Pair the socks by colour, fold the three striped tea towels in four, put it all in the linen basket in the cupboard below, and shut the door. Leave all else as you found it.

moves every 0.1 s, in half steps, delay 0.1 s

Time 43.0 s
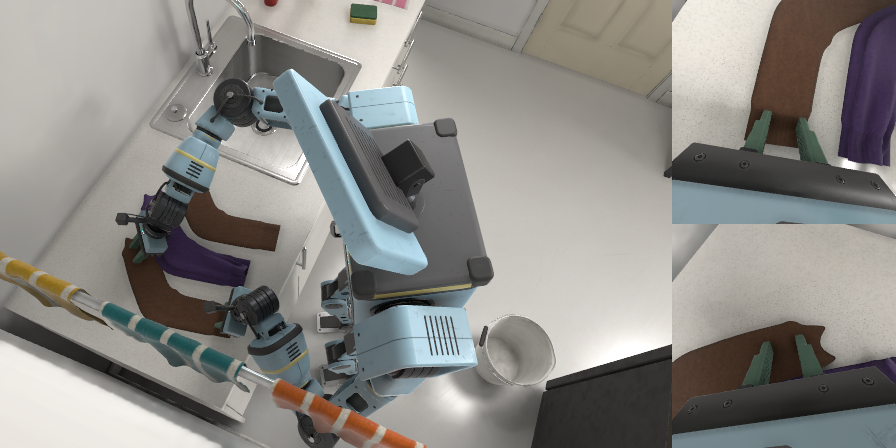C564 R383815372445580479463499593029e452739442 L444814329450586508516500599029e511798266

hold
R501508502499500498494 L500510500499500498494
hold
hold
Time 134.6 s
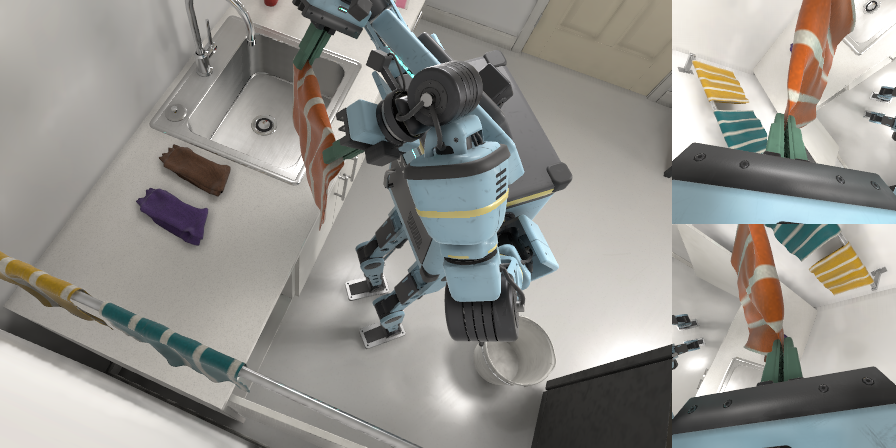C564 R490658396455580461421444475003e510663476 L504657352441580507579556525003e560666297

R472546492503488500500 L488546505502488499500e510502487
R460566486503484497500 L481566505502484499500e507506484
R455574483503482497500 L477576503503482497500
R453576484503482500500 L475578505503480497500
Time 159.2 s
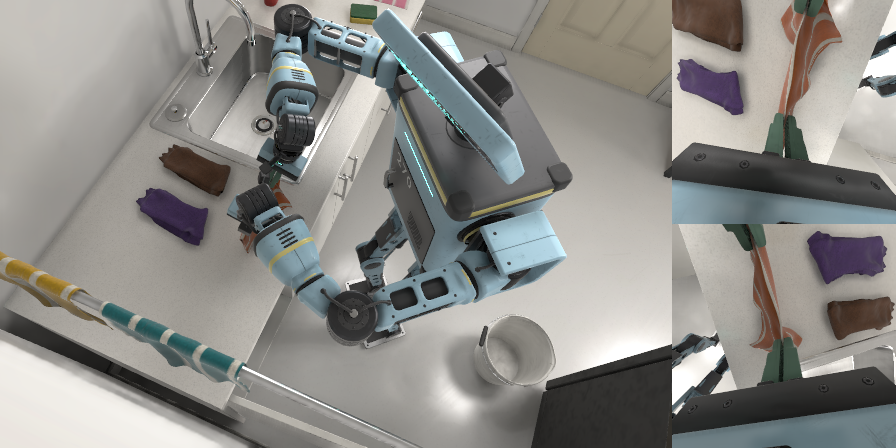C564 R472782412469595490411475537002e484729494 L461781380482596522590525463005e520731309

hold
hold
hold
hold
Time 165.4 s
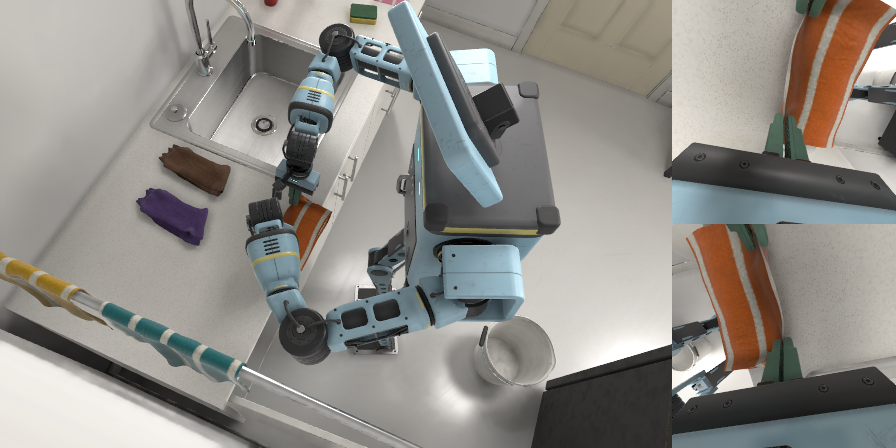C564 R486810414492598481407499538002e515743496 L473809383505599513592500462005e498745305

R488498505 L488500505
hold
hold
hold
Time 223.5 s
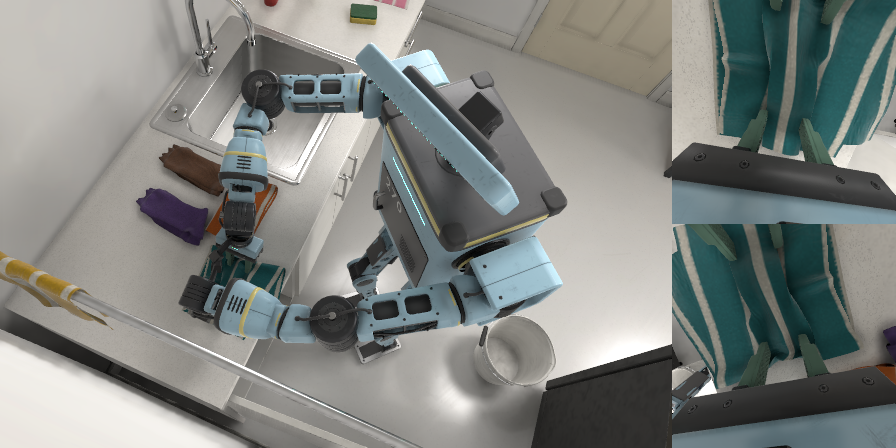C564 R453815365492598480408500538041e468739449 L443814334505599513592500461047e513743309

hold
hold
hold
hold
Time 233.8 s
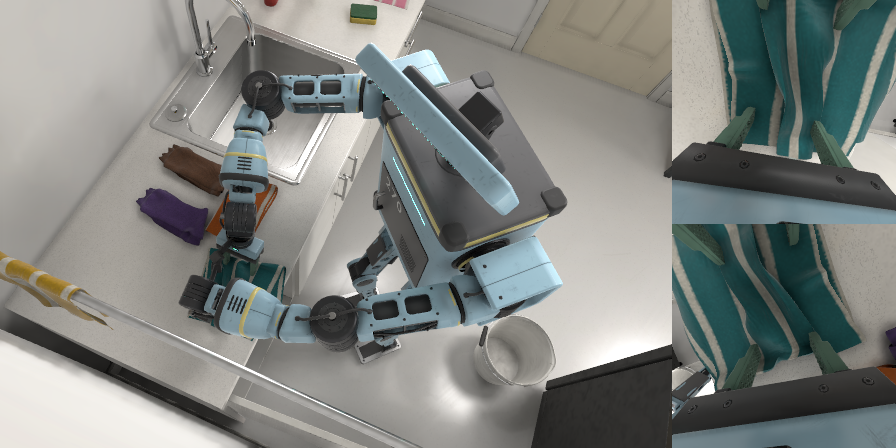C564 R454815365492598480408500538075e468739449 L443814334505599513592500461084e513743309

R500502500
hold
R500502500502500499514 L500504497501500502516
hold
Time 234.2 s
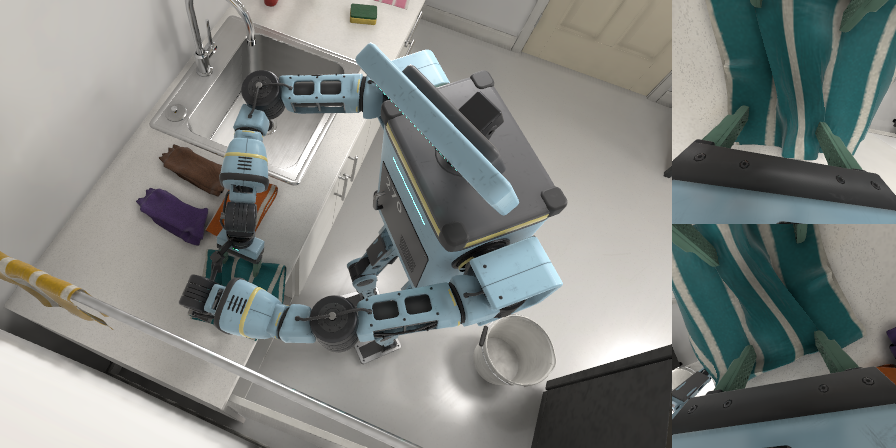C564 R454815365492598480407500538088e468739449 L443814334505599513592500461100e513743309

R500500500
L500504497500500500500
hold
hold
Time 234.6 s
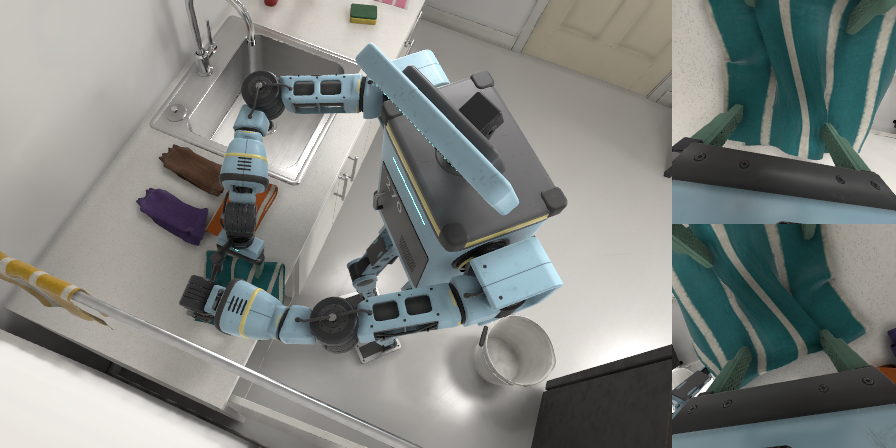C564 R454815365492598480407500538096e468739449 L443814334505599513592500462109e513743309

hold
hold
hold
R500476500500500500497 L500480497500500500495
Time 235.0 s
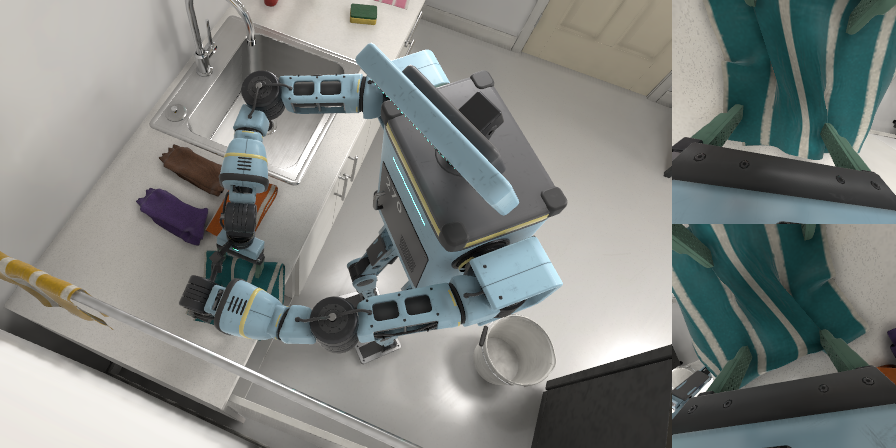C564 R454815365492598480407500538096e468739449 L443814334505599513592500462109e513743309

R500452500500498500490 L502456499500500500490
R502446499500492503495 L500446500500494503494
R503458500501486502500 L501460502500484500495e502470477
R502472499501476502497 L501476502500476500500e500478482
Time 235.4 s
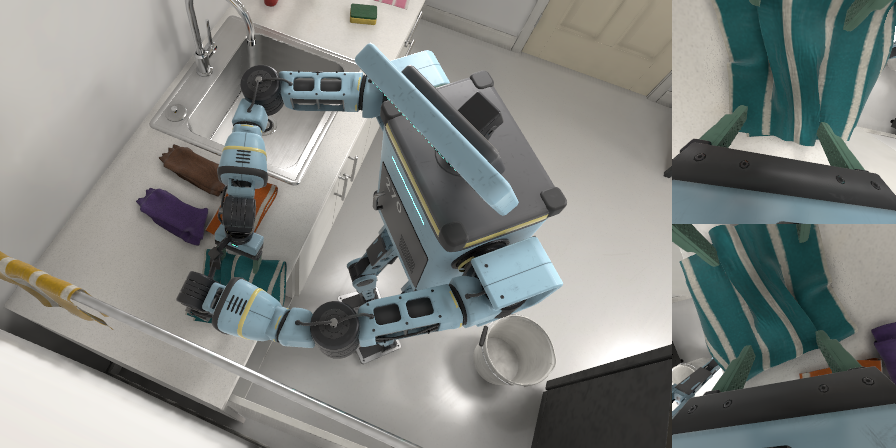C564 R454806365492598480406499534088e467734450 L443806334504599513594501465094e513738304

R500484500501468502494 L500484503498470501496
R498488501501466502500 L502488506498468501500
R497490503501466502491 L505490506500466500496
R497490503500466503500 L506492508501466502500
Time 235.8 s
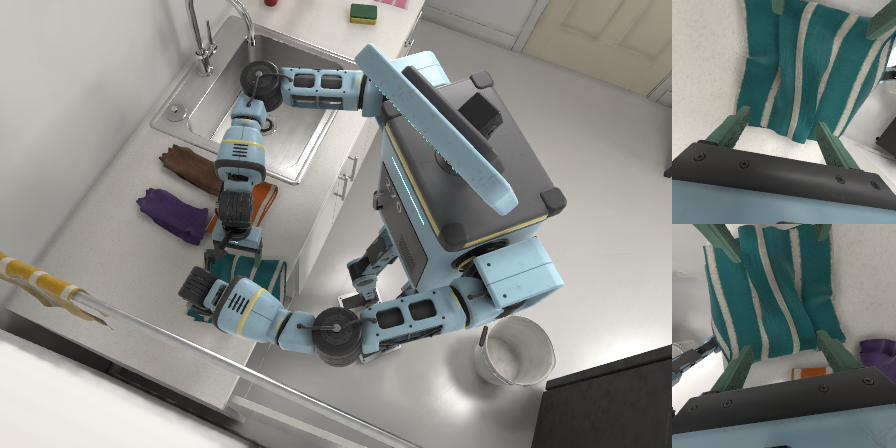C564 R454802365496598480401498511087e467733451 L444802335501599513599501487086e514735299

R496490501500466503495e498490501 L508492509500468503496
R494490502501466502500e500488500 L512492511498468501500
R493492504503466503497 L513494513500466500497
R493492504501466504500 L511492514500466500500
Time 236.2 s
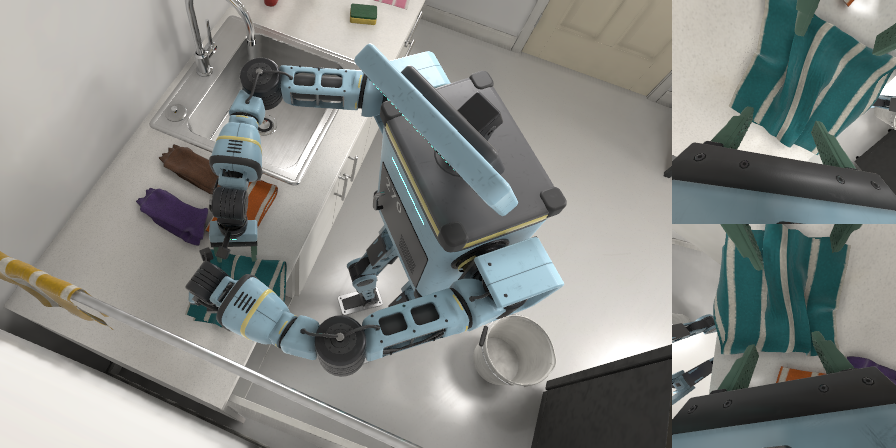C564 R453800366500598479401497485072e467731451 L446800337496599512599502513079e516733295

R494494505500466503497 L514496517500466500496e502486490
R492494506501466502500 L515496519498466501500
R489494506501466502497 L518496519498468501496
R487496506500466503500 L521496519500468500500
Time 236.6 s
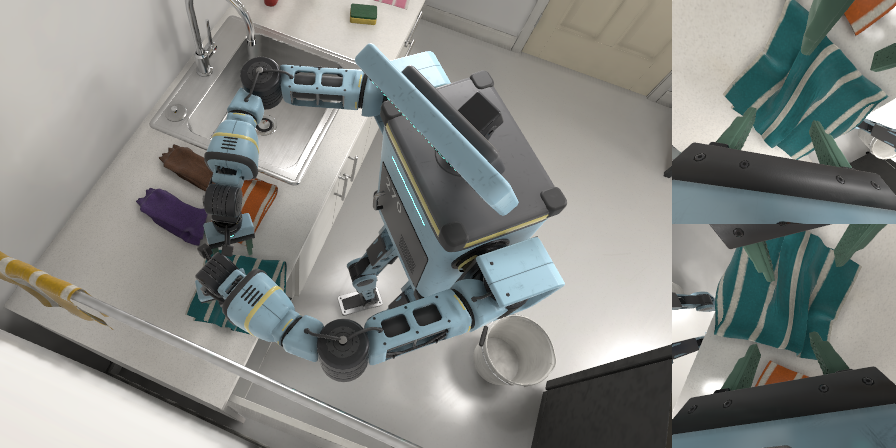C564 R451798367504598480409495460066e467731451 L449799341493599510593503538071e516730293

R488496507501466504497 L519496520500466500496
R488496507503466503500 L522498523498466501500
R488496507501466502496 L523498525498468501496
R485498507500466503500e499494496 L524496526500466500500
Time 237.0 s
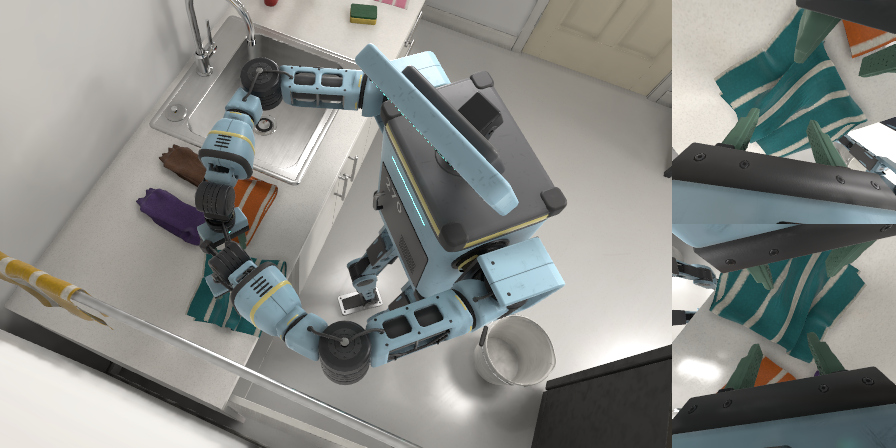C564 R448797368507598482422494437060e467732451 L454798346490599507580504559063e517729292

R484498508501466504497 L526496528501466502496
R482496510503466503500 L529498528498468501500e498484507
R482496510501466502497 L530500530498466501496e496484511
R482498510500468503500 L530498533500466500500e495488512
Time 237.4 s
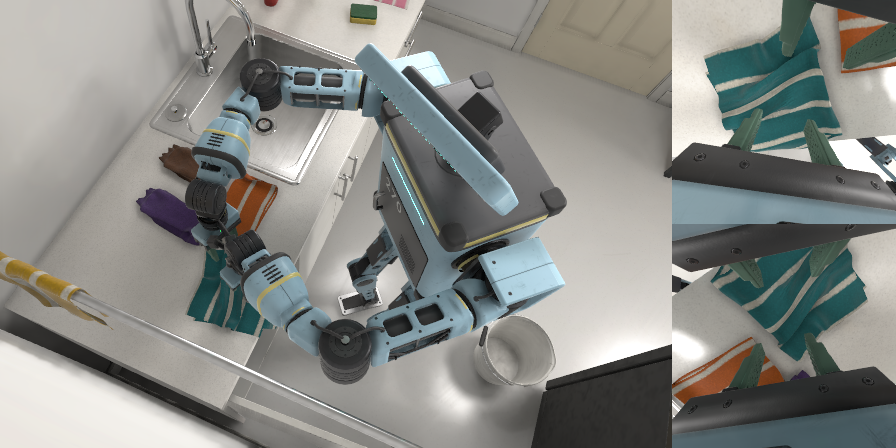C564 R445797370510598485441494419053e467731449 L459798352487599503563506578055e516726294

R482500512501466504497 L532500533500466500497e495492512
R479500512501466504500 L534500532498468501500e494492515
R478498511501466502497 L535498536498468501496e494492521
R478500511501466502500 L536500538500466500500e493494524
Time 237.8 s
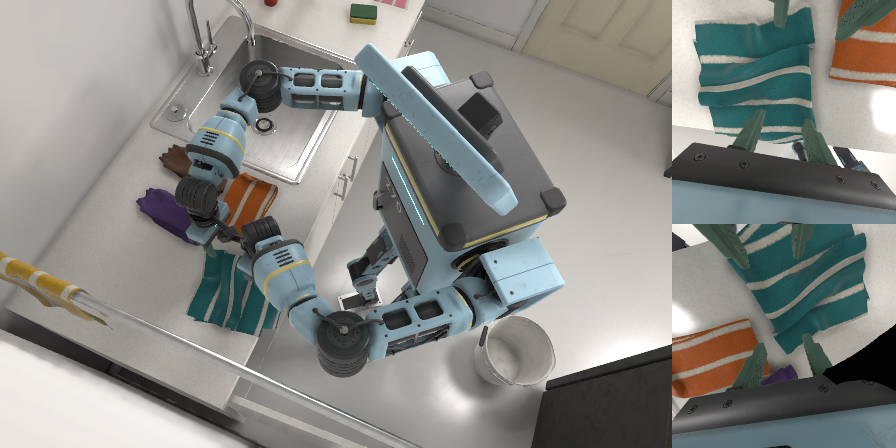C564 R440796373511599488464493407047e467731448 L467797359486599499541507591048e515724297

R478500511501468504500 L536500538500468500500
R482500510500474503500 L530500530498474501500
R488502507501482502500 L521500522500482500500
L512500511500490500500
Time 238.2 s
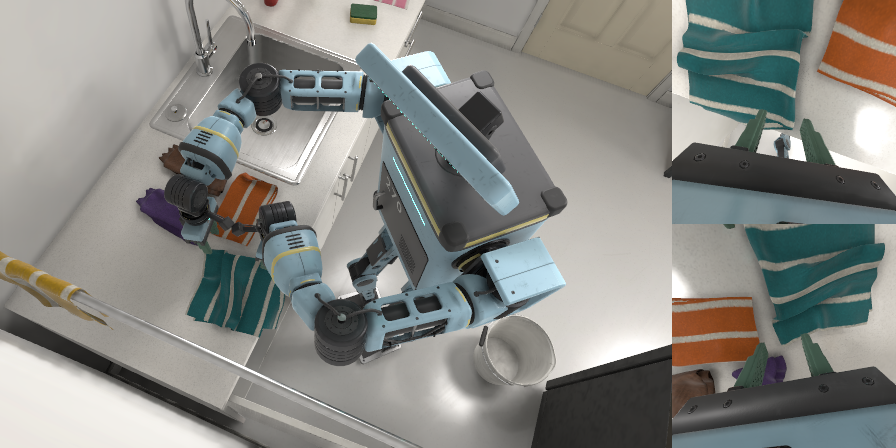C564 R436796375513599491485493401047e467731446 L474797366486599496521507598048e514723302

R498500501500498500500 L503500503500498500497
hold
hold
hold
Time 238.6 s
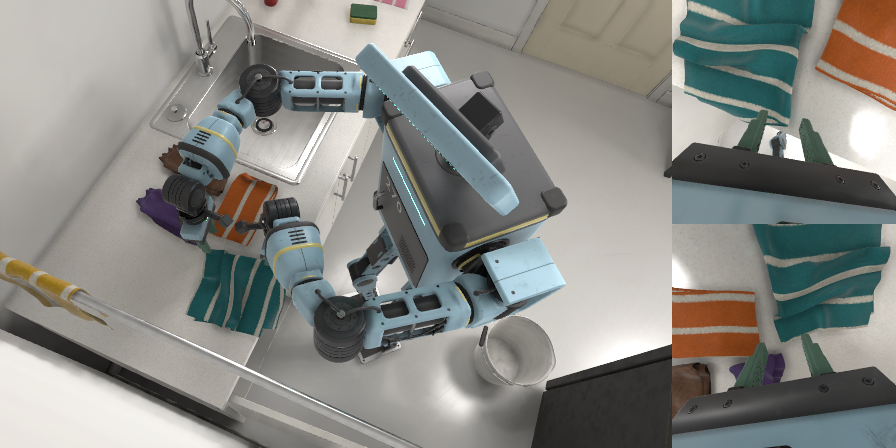C564 R436796375513599492487493401047e467731446 L474797367486599495519507598045e513723302

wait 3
L500498500
L500496500
hold
hold
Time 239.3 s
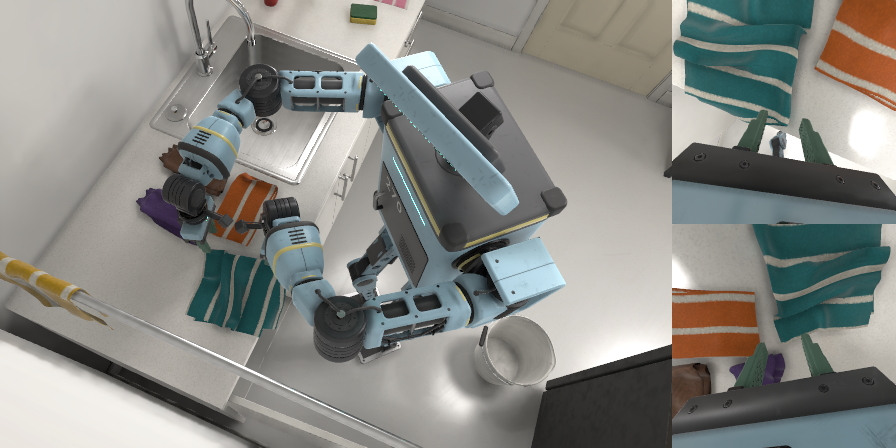C564 R436796375513599492487493401047e467731446 L474797367486599495519507598045e513723302

hold
R500512500500498500497 L502512499500498500500
R498526501500498500493 L502524499500496500497
R498540501500496500500 L504538499500494500500
R497546503501496502497 L506544501500494500500
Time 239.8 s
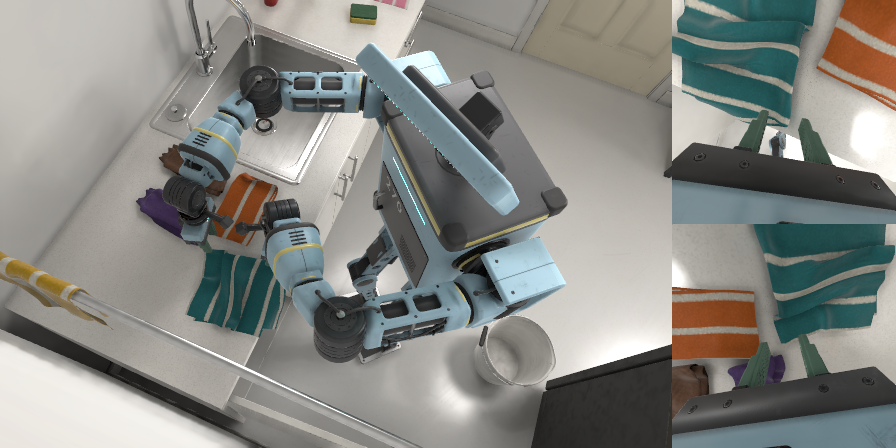C564 R436800376513599492488493401040e467734445 L475800367486599495517507598042e513726302

R497550503500496500500 L506548501500494500500
R497548503500496500500 L506546501501496502500e498520504
R500540503500496500500 L506536501500496500500
R500528503 L503524500500496500497
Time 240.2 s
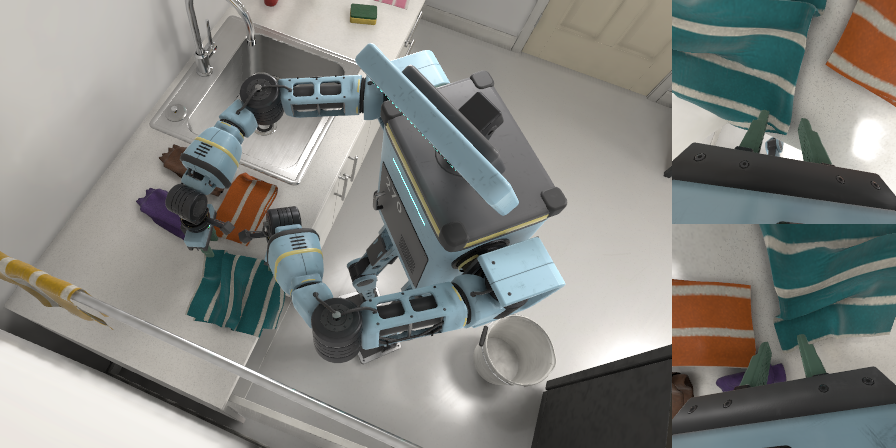C564 R435811376513599492492494401037e468740444 L476810367486599495513507599042e513731303

R500520500 L502518499
R500518500 L502520499
R499518498 L499518498
R499516498e499500496 L498514501
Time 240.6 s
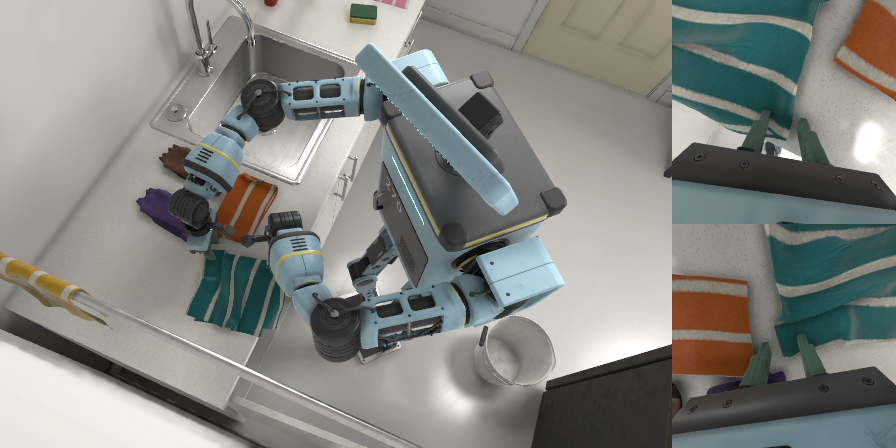C564 R435815376513599492492493401037e468742443 L476814367486599495511507599038e513733304

R500512500e499498498 L499514498
R500508500500500500497e500502500 L499514498500500500503
hold
R500508500
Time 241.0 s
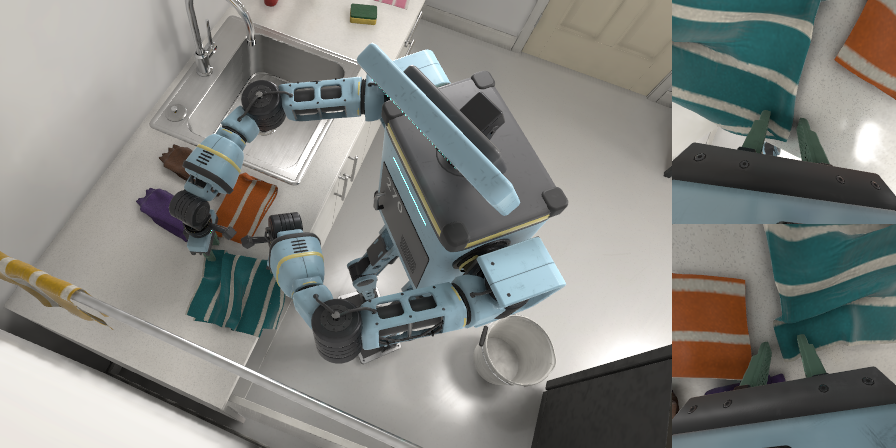C564 R435816376513599493492494400035e468741443 L476815367486599496511506599040e513733303

L498514501
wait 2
R499508498497498500495 L498514501497500500494
hold
R500508497497500500500
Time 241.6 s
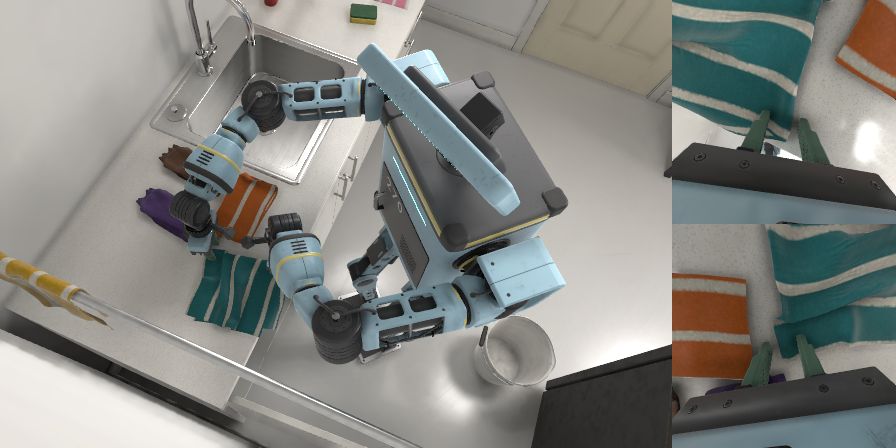C564 R435816377513599493493494400032e468741443 L476815368486599496511505599034e513733303

hold
R499508496497500500493 L499514496497500500493
hold
R499506493
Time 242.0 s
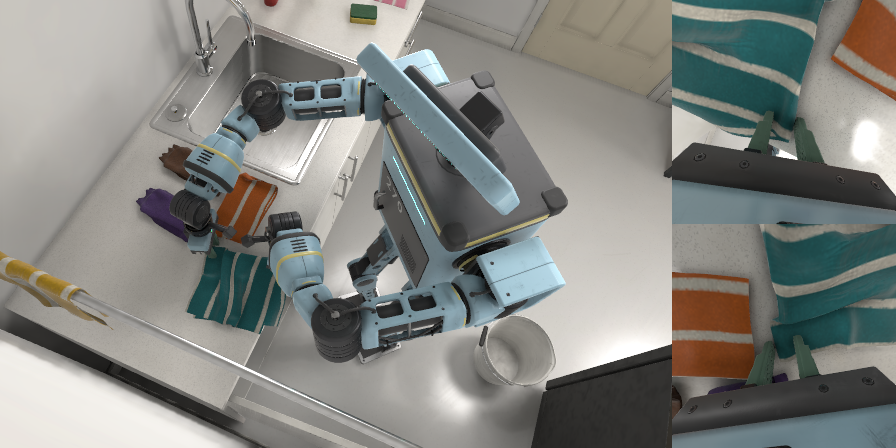C564 R435816377512599493492494400026e468741443 L477815368486599496512505599028e513733304

hold
R499506493499498498490 L498512491496500501490
R499506493497498500490 L498512491496500501490
hold
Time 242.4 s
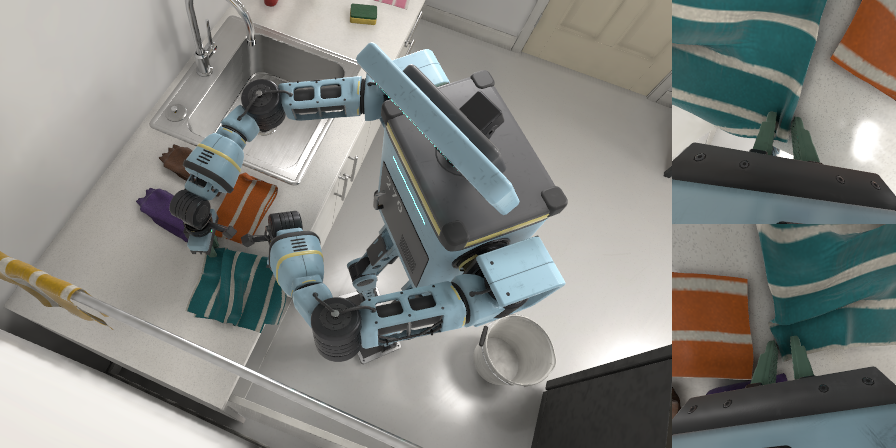C564 R435816376513599493493494400017e468741443 L476815368486599495512507599019e513733304

hold
hold
R499502498 L499500498500500500500
hold
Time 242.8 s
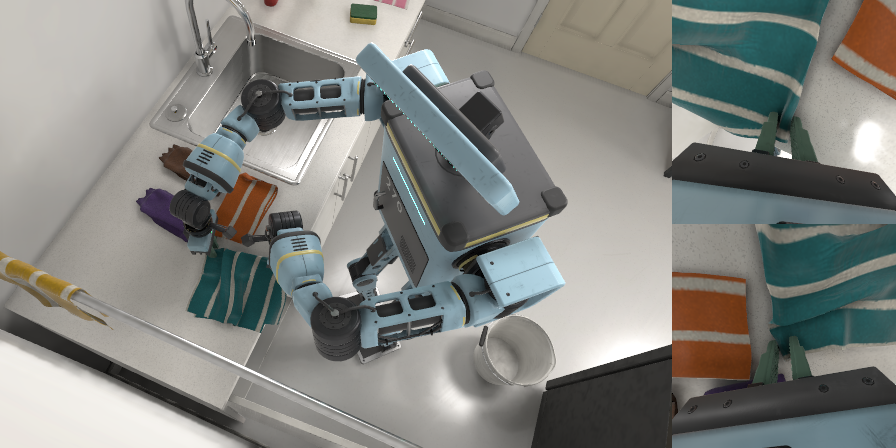C564 R435816376512599492493493401016e468741443 L476815368486599495512507599018e513733304

hold
hold
hold
R500502500500500500494 L500502500500500500493
R500500500 L498502501
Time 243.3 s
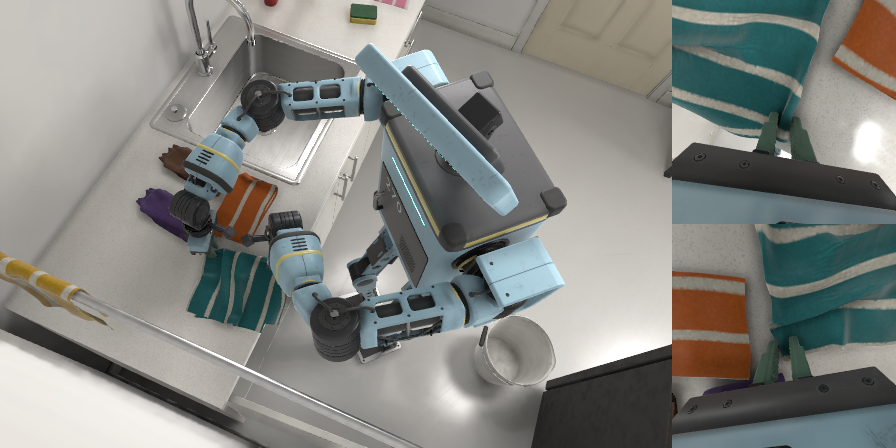C564 R435816376512599492493493400016e468741443 L476814368486599495512507599016e513733304

R498498501 L498500501
R498498501 L500498500
hold
hold
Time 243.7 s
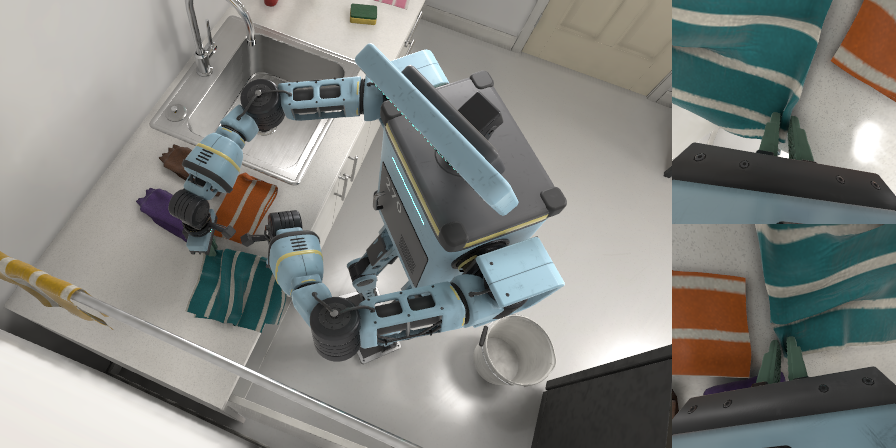C564 R435815376512599492493493400010e468741443 L476814368486599495512507599013e513733304

R502502499500500500497 L500502500500500500494
hold
L500504500
hold
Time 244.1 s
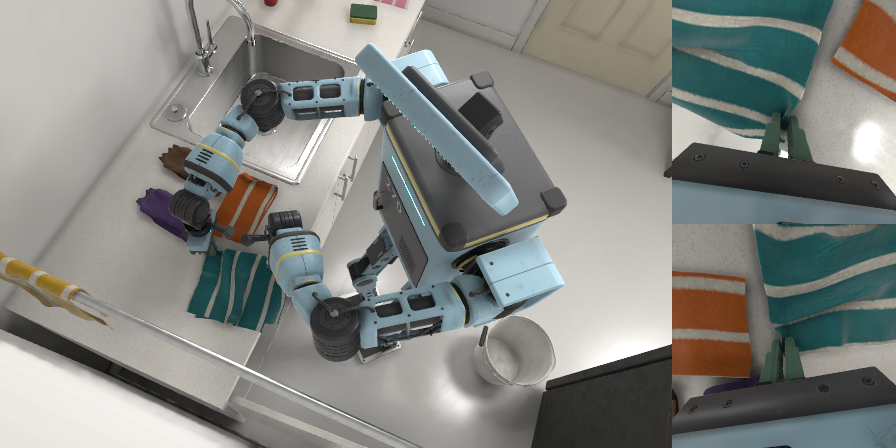C564 R435815376512599492493493401005e468741443 L476814368486599495512507599011e513733304

hold
R500504500500500500495
hold
hold
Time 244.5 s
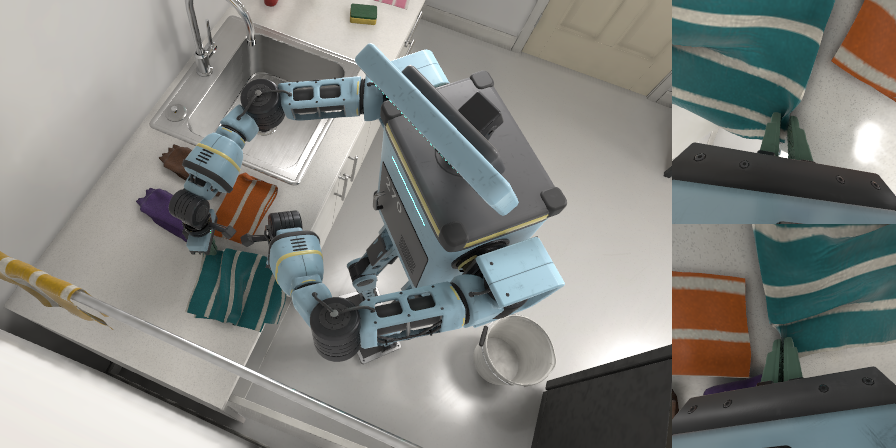C564 R435815376512599492493493401002e468741443 L476814368486599495512507599011e513733304

L500502500
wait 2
R497494500498504501500 L500492497498502501500
R496484501497506500500 L499484493496506501500
R494472499494510499500 L497474490494508499500
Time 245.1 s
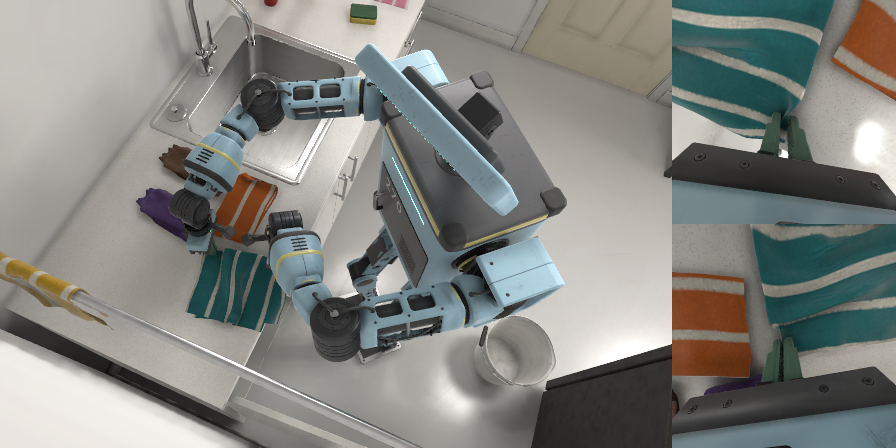C564 R434814376511599491491492401002e468740444 L476813367485599494514508599011e513732304

R493464498493514501500 L497468487494510499500
R492462499493514501500 L497464487493510501500
R493462498494514499500 L497464487493510501500
R493462498493514501500 L497464487493512501500
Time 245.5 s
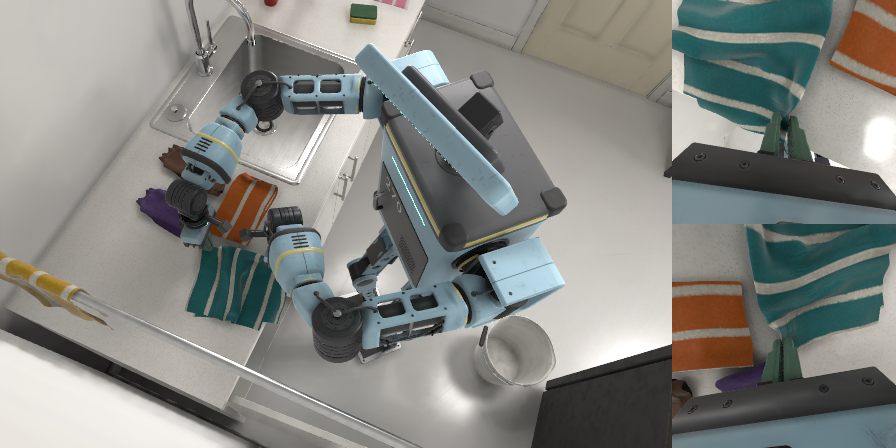C564 R433806376510598485480487403002e467737448 L475805364484598490521513597011e513726302

R492464499493512501500 L497466487493512501500
R494472499494510499500 L500474490494508499500
R497482500496508498500 L499482493496504498500e500480500
R497490500 L499490496497502500500
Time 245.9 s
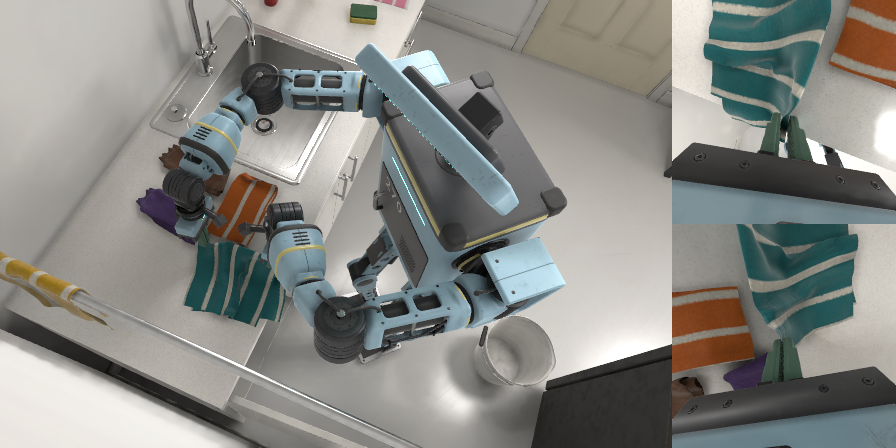C564 R431799375508598480473483405002e467735451 L475799362483598487527517595011e513722302

Re500492500
hold
hold
hold
